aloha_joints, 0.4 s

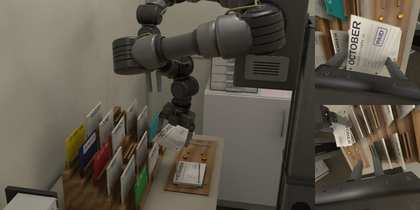R joints 95 30 -111 112 -62 7 -90, 443 -162 284, -14 19 -97, 98 -13 -17, 28. L joints 76 -5 -117 115 -71 -38 104, 337 -4 162, 21 -13 -97, -94 23 -23, 104. Torso joints 932. Base. Camera 101 1290 830, 21 -90 -38, -98 -22 0
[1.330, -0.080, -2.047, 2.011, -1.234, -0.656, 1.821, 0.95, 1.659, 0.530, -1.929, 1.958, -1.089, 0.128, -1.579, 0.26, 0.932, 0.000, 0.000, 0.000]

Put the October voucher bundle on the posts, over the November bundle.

[1.270, -0.156, -2.088, 1.921, -1.226, -0.522, 1.998, 0.87, 1.662, 0.551, -1.990, 2.145, -1.108, -0.156, -1.663, 0.26, 0.933, 0.000, 0.000, 0.000]
